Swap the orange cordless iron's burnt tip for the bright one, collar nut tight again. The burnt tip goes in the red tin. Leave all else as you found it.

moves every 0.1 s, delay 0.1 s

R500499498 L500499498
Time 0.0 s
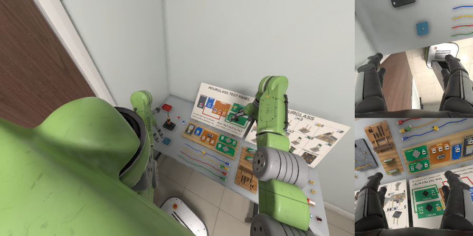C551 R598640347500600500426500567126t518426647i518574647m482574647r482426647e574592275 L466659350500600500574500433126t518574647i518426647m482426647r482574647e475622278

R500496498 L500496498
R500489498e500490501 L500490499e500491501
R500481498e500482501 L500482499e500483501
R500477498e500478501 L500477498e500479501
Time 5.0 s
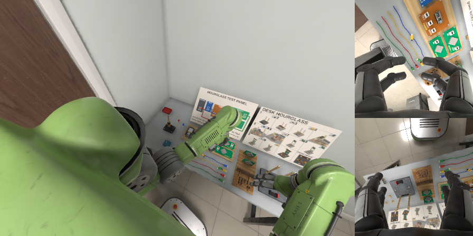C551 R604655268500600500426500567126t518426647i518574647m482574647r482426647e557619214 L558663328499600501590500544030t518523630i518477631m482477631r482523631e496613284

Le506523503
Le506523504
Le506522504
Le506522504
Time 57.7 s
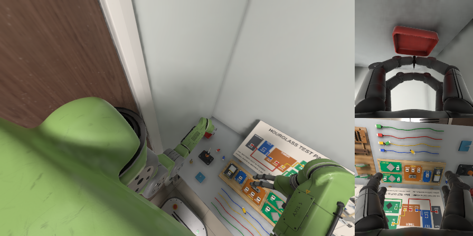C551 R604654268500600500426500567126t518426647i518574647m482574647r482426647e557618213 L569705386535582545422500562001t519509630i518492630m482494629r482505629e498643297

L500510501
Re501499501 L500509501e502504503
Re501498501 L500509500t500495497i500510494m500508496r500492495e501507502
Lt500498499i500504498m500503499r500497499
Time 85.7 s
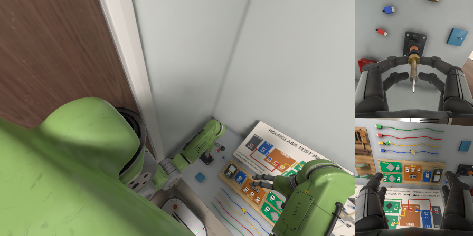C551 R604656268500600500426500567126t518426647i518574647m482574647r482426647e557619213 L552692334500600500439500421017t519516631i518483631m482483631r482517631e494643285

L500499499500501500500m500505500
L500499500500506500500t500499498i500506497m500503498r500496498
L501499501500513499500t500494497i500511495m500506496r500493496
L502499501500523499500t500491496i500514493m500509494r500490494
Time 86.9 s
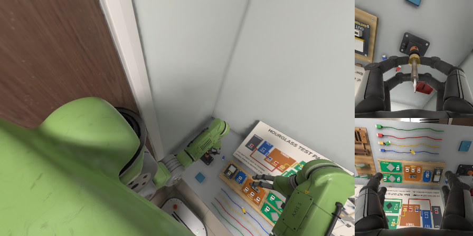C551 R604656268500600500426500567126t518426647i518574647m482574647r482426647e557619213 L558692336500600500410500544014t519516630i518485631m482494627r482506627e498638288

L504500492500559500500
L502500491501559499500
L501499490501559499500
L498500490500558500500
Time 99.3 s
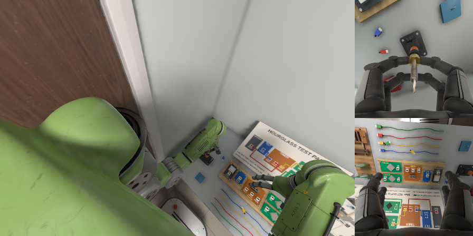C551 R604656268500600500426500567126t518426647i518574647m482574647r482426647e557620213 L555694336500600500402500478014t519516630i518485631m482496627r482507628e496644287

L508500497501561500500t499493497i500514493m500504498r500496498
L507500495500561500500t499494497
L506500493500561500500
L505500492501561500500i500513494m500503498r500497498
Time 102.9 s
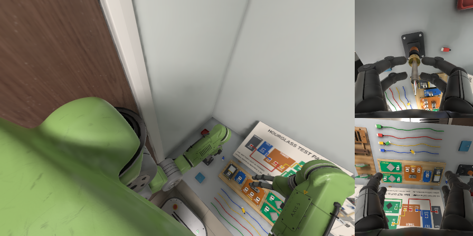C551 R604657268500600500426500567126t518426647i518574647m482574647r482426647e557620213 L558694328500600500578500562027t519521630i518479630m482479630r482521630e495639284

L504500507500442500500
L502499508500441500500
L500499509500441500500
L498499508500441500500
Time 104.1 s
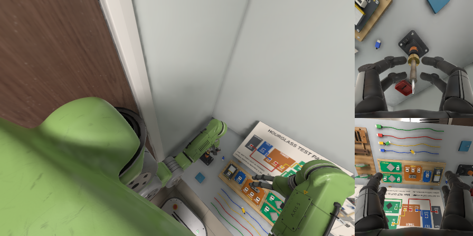C551 R604657268500600500426500567126t518426647i518574647m482574647r482426647e557620213 L555694336500600500401500488027t519521630i518479630m482478630r482521630e497644288

L492499496500450500500t500495500i500508500m500508500r500492500
L494499496500459500500i500507500m500510500r500493500
L496500496500471500500t500497500i500505500m500505500r500495500
L497500497500482500500t500502500i500499500m500504500r500496500
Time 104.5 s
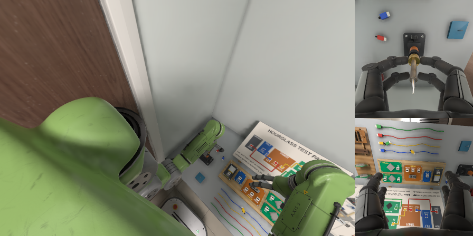C551 R604656268500600500426500567126t518426647i518574647m482574647r482426647e557620213 L552694335500600500427500431019t519517631i518483631m482484631r482516630e495647286

L498500498500491500500t500499498i500505497m500503498r500497498
Lt500496497i500510495m500507496r500493496
Lt500493496i500513493m500510494r500490494
Lm500508495r500492496
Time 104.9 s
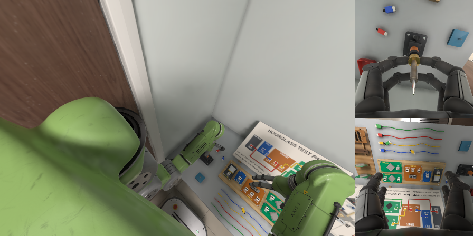C551 R604657268500600500426500567126t518426647i518574647m482574647r482426647e557620213 L552694334500600500440500420016t519516629i518485630m482491628r482510628e494647285

L499499499500503500500t500492497i500514494m500507497r500493497
L500499500500515500500
L502499502500530500500
L505500503500545500500i500515493
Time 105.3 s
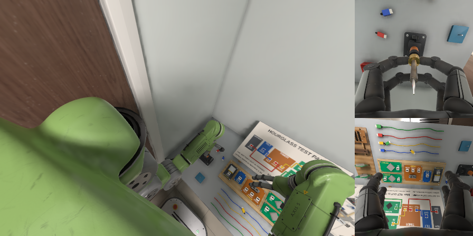C551 R604657268500600500426500567126t518426647i518574647m482574647r482426647e557620213 L552694335500600500429500429015t519515630i518485631m482494627r482507627e494647286

L507500503500555500500
L508500501500560500500
L508500499500561500500
L508500497501561500500
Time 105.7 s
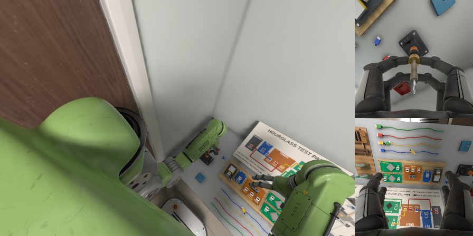C551 R604657268500600500426500567126t518426647i518574647m482574647r482426647e557620213 L556694336500600500400500501014t519515630i518485631m482494627r482507627e497645288

L507500495501561499500
L506500494500560500500
L505500492500561500500
L503500491501561500500
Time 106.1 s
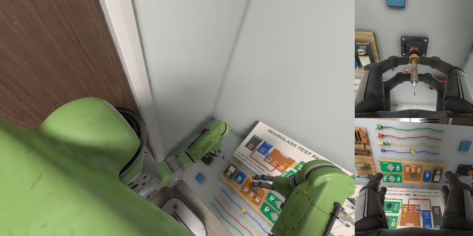C551 R604657268500600500426500567126t518426647i518574647m482574647r482426647e557620213 L559694334500600500438500578014t519515630i518485631m482494627r482507627e498643288

L501500490501561500500
L499500490500560500500
L497500491500560500500
L495500491500560499500
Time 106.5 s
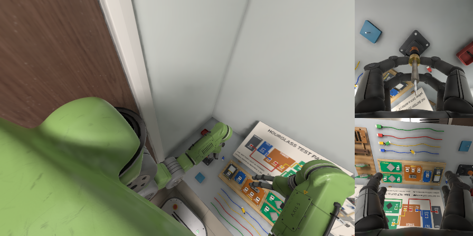C551 R604657268500600500426500567126t518426647i518574647m482574647r482426647e557620213 L560694330500600500521500598014t519516630i518485631m482494627r482507627e498641286

L494500492500561499500
L492500494500561500500
L491500495500561500500
L490500497500560500500
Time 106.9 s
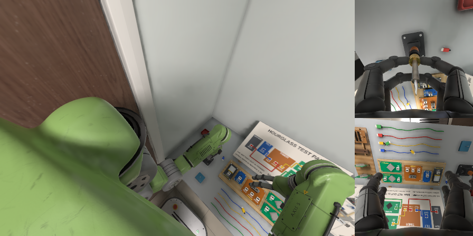C551 R604656268500600500426500567126t518426647i518574647m482574647r482426647e557620213 L558694327500600500589500545014t519516630i518486631m482494627r482507627e495640284

L490500499500560500500
L490500501500560500500
L491500503500561500500
L492500505500561500500
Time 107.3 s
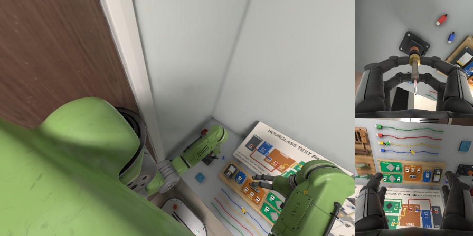C551 R604657268500600500426500567126t518426647i518574647m482574647r482426647e557620213 L554694327500600500591500459014t519516630i518486631m482494627r482507627e492638282

L493500506500559500500
L495500506500551500500
L497500505500542500500t500494497i500511495m500504498r500496498
L498500503500530500500t500498499i500504498m500501499r500498499
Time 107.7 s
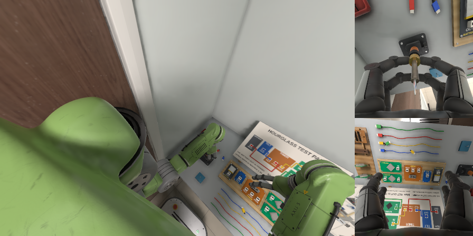C551 R604657268500600500426500567126t518426647i518574647m482574647r482426647e557620213 L551694330500600500534500406014t519516630i518486631m482494627r482507627e491636282

L499500501500517500500t500501500i500499500m500499500r500501500
L499500499500503500500t500502500
L499500498500490500500t500502500i500499500m500498500r500502500
L500500496500477500500t500503500i500498500m500497500r500503500
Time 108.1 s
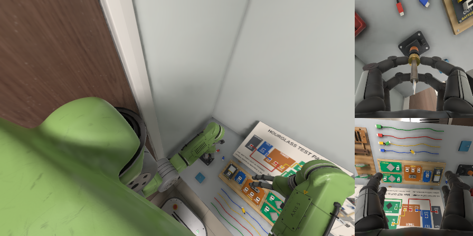C551 R604657268500600500426500567126t518426647i518574647m482574647r482426647e557620213 L551694331500600500517500401018t519518630i518484631m482493627r482508627e491635282

L502499494500466500500t500505500i500495500m500492501r500508501
L504499493500454500500i500494499m500489502r500511502
L505500493500446500500t499502501i500496500m500490503r500510503
L506499494500442500500t499500500m500493502r500507502
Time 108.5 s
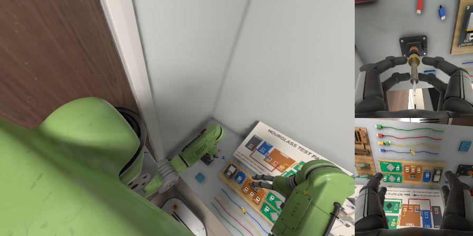C551 R604656268500600500426500567126t518426647i518574647m482574647r482426647e557620213 L552694329500600500566500425027t519522630i518479631m482484629r482516628e491636282

L508499495500441500500r500504502
L508499497500441500500t500499500m500498501
L508499499500441500500
L508499501500441500500
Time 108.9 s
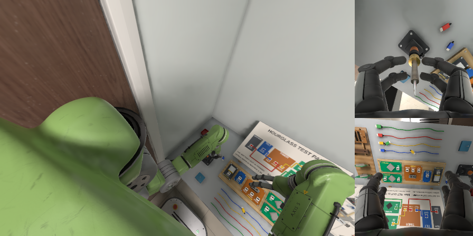C551 R604657268500600500426500567126t518426647i518574647m482574647r482426647e557620213 L556694327500600500600500502028t518522630i518478631m482480630r482521630e493639282

L508500503500441500500m500499500
L507500505500441500500
L505500506500442500500
L503499507500441500500
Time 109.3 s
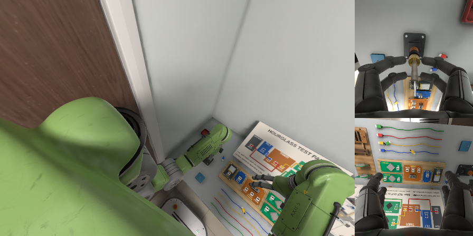C551 R604657268500600500426500567126t518426647i518574647m482574647r482426647e557620213 L559694329500600500563500577027t518521631i518478631m482479631r482521631e496641284

L502499508500441500500
L500499509500441500500
L499499509500441499500
L496499508500441500500
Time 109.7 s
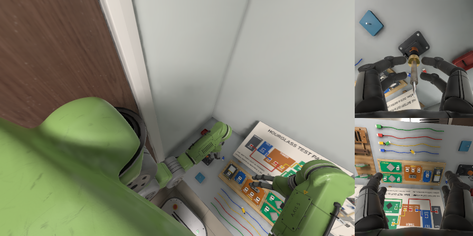C551 R604657268500600500426500567126t518426647i518574647m482574647r482426647e557620213 L560694332500600500482500598027t518521631i518478631m482479631r482521631e498642287

L494499507500441500500
L493499506500441500500
L492500504500441500500
L491500502500442500500
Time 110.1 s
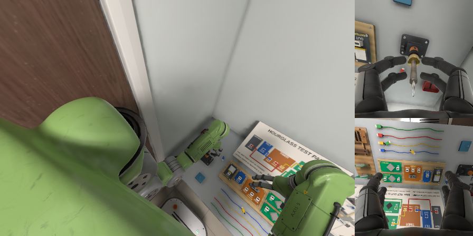C551 R604657268500600500426500567126t518426647i518574647m482574647r482426647e557620213 L558694335500600500413500550027t518521631i518478631m482478631r482521631e498644288

L490499501500442500500
L490499499500441500500
L491500497500442500500t500497500i500503500m500503500r500497500
L493500496500450500500t500495500i500509500m500508500r500495500
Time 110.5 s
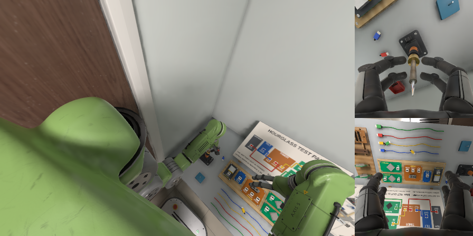C551 R604657268500600500426500567126t518426647i518574647m482574647r482426647e557620213 L554694336500600500406500466027t518521631i518478631m482479631r482521631e496646287

L494499496500460500500i500506500m500505500
L496499496500471500500t500497500i500506500m500505500r500495500
L497500497500481500500t500502500i500500499m500505500r500495500
L498500498500491500500i500502499m500502500r500498500
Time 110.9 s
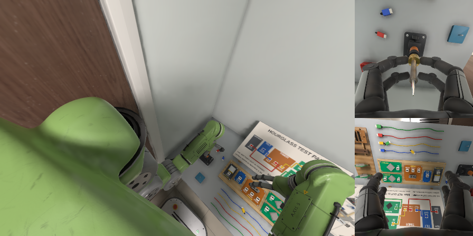C551 R604657268500600500426500567126t518426647i518574647m482574647r482426647e557620213 L552694334500600500436500423018t518517631i518483632m482485631r482516631e494647286

Lt500498498i500506497m500504498r500497498
Lt500494496i500511494m500507495r500493495
Lt500492496i500514493m500510494r500490494
L499499499500503500500t500493496i500515491m500510494r500490494
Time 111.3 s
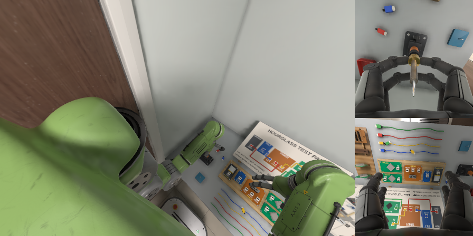C551 R604657268500600500426500567126t518426647i518574647m482574647r482426647e557620213 L552694334500600500440500420016t518516629i518485630m482491628r482510628e494648285

L501499501500515500500t500492496i500516491m500507496r500493496
L503499502500530500500t500489495i500519490m500509496r500491496
L505499503500544499500
L507499503500554500500
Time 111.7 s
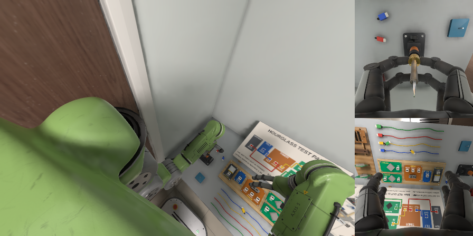C551 R604656268500600500426500567126t518426647i518574647m482574647r482426647e557620213 L553694335500600500420500441015t518516630i518485631m482494627r482507626e495647286

L508499501500558500500
L508499499500559500500
L508500497500559500500t500491495i500517490m500507496r500493496
L507500496500559500500t500492496i500516492m500506497r500494497
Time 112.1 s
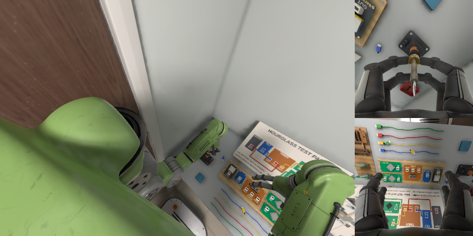C551 R604657268500600500426500567126t518426647i518574647m482574647r482426647e557620213 L556694336500600500402500521014t519515630i518485631m482494627r482507627e497645288

L506499494500559500500m500505497r500495497
L505499492501559499500t500491495i500517490m500507496r500493496
L504500491501559499500t500490495i500519489m500509495r500491495
L502500491500559500500t500489494
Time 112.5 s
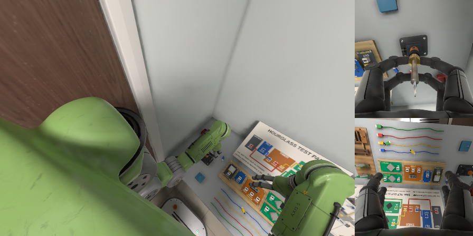C551 R604657268500600500426500567126t518426647i518574647m482574647r482426647e557620213 L559694334500600500452500588014t519516630i518485631m482494627r482507627e498643288

L500500491500559500500m500509494
L498500491500557500500
L497500492500550500500
L496500494500542500500
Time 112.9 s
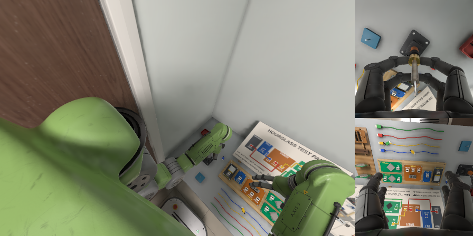C551 R604657268500600500426500567126t518426647i518574647m482574647r482426647e557620213 L560694330500600500534500594014t519515630i518485631m482494628r482507627e498642286

L496500495500535499500
L496500496500531499500
L496499497500529500500
L496499497500528500500
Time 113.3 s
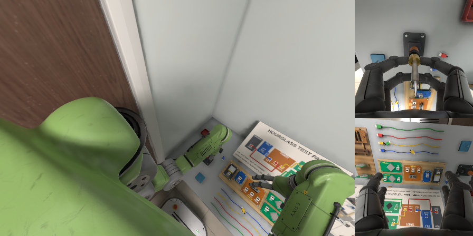C551 R604657268500600500426500567126t518426647i518574647m482574647r482426647e557620213 L559694328501600500575500566014t519515630i518486631m482494628r482507627e496641284

L496500498500528500500
L495500498500528500500
L495499499501529500500
L495500499500527500500
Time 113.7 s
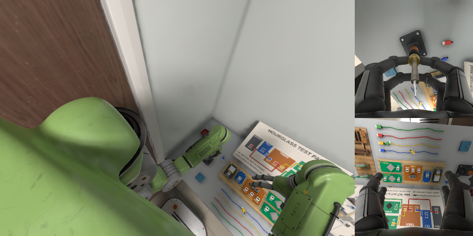C551 R604657268500600500426500567126t518426647i518574647m482574647r482426647e557620213 L557694327500600500595500530015t519516630i518485631m482494627r482507627e495641284

Re500501500 L497499500500517500500e498494499
hold
hold
hold
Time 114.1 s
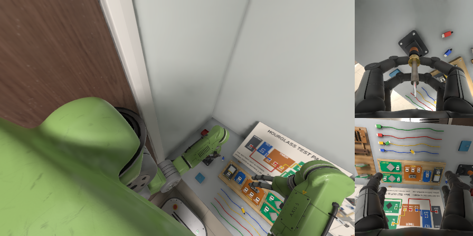C551 R604657268500600500426500567126t518426647i518574647m482574647r482426647e557621213 L556695327500600500599500510014t519515630i518486631m482494627r482507627e493640282

hold
L498499499500510500500
L497499499500520500500
L496499499500524500500
L496499499500522500500
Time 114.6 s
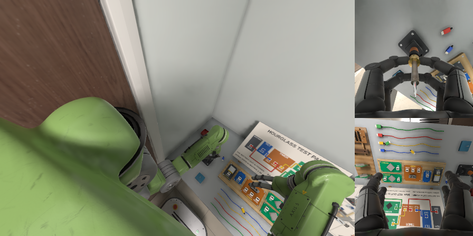C551 R604657268500600500426500567126t518426647i518574647m482574647r482426647e557621213 L556695327500600500600500496013t519515630i518486631m482494627r482507627e493640282

L497500499500514500500
L499500498500506500500
hold
hold
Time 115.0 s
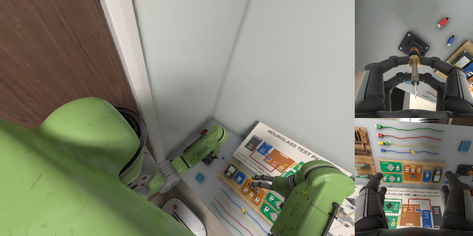C551 R604657268500600500426500567126t518426647i518574647m482574647r482426647e557621213 L555695327501600500597499476014t519516631i518485631m482494628r482507627e492639282

L499499499500500500500
hold
hold
hold
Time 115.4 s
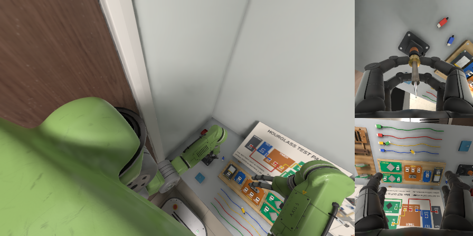C551 R604657268500600500426500567126t518426647i518574647m482574647r482426647e557621213 L554695327501600499597499476014t519516631i518485631m482494627r482507627e492639282

L499499499500500500500
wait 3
Lt500492495i500514493m500506496r500493496
L500500498501501501500t500498499i500504498m500502499r500498499
Lt500501500i500499500m500499500r500501500
Lt500502500i500499500m500498500r500502500
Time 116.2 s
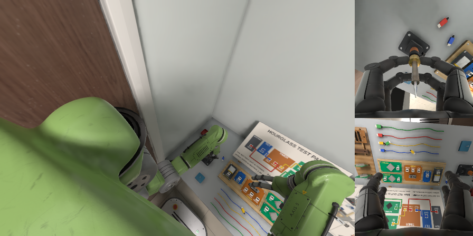C551 R604657268500600500426500567126t518426647i518574647m482574647r482426647e557621213 L555695327500600500597500476015t519516631i518485632m482494628r482507627e492639282

L499500500500501500500t500502500i500499500m500497500r500503500
Lt500502500i500498500m500497500r500503500
Lt500506500i500494499m500491501r500509501
L500498499t500510500i500489499m500485502r500514502
